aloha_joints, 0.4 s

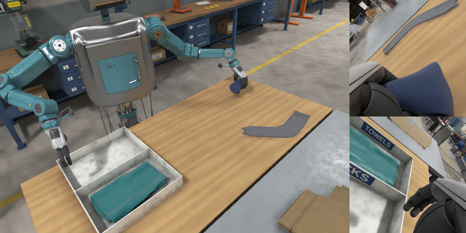R joints 27 69 -41 118 38 -58 49, 449 -342 931, 0 0 -100, 100 0 0, 59, tips 15 10 125, 21 84 126, 4 84 125. L joints -23 39 55 75 66 -60 -38, 229 698 858, 0 1 -100, -95 -31 0, 7, tips 16 -35 123, 21 -58 125, 5 -57 125. Torso joints 370. Base. Camera 1301 -170 1594, -77 29 -57, 41 91 -8
[-0.394, 0.686, 0.961, 1.315, 1.153, -1.051, -0.669, 0.08, 0.016, -0.035, 0.123, 0.021, -0.058, 0.125, 0.005, -0.057, 0.125, 0.472, 1.206, -0.711, 2.058, 0.662, -1.012, 0.856, 0.62, 0.015, 0.010, 0.125, 0.021, 0.084, 0.126, 0.004, 0.084, 0.125, 0.370, 0.000, 0.000, 0.000]

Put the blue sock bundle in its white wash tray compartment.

[-0.400, 0.660, 0.879, 1.641, 1.013, -1.132, -0.362, 0.00, 0.020, -0.072, 0.104, 0.020, -0.030, 0.111, 0.005, -0.044, 0.118, 0.472, 1.206, -0.711, 2.057, 0.662, -1.011, 0.856, 0.62, 0.015, 0.009, 0.125, 0.021, 0.084, 0.126, 0.004, 0.084, 0.125, 0.370, 0.000, 0.000, 0.000]
